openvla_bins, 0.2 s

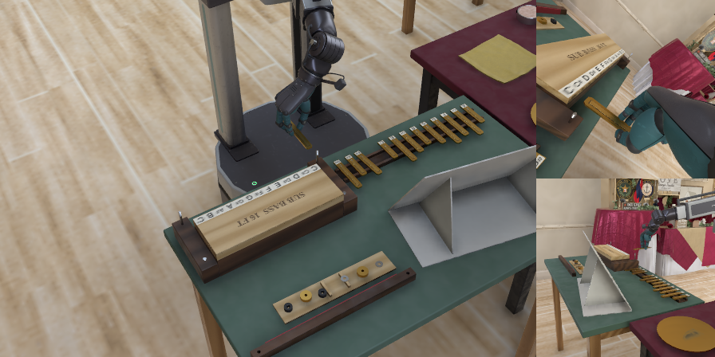R 69 -133 1825, 7 70 71, -87 39 -30, 13, tips 15 34 122, 24 62 122, 6 62 123, -8 29 64, -17 31 56. Base. Camera 1334, -7 -70 -71

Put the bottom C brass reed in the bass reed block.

119 135 141 128 128 128 0 128 128 128 128 128 128 128 128 128 128 128 128 128 128 128 128 128 128
